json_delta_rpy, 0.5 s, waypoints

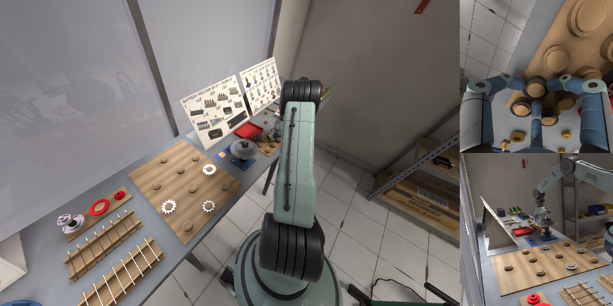R 239 -580 14, -1 0 -100, 100 -4 -1, 38, tips 0 -28 133, 22 14 132, -23 14 132. Base. Camera 22 149 673, 42 -52 -74, -77 -63 0

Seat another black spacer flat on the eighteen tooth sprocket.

{"arm": {"position": {"x": 11.9, "y": 41.8, "z": 116.0}, "grip": 0.16, "thumb": {"thumb_x": 0.0, "thumb_y": 3.0, "thumb_z": -1.3}, "index": {"index_x": -2.6, "index_y": -1.8, "index_z": -1.6}, "middle": {"middle_x": 2.7, "middle_y": -2.1, "middle_z": -1.6}}}
